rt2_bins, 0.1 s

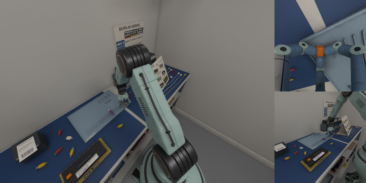R 459 -159 11, 0 0 -100, 83 55 0, 15, tips 0 -16 132, 14 8 132, -12 7 131. Base. Camera 26 149 680, 47 -53 -70, -75 -66 0

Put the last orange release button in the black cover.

0 128 130 137 128 128 126 254 128 128 128 128 128 128 128 128 128 128 128 128
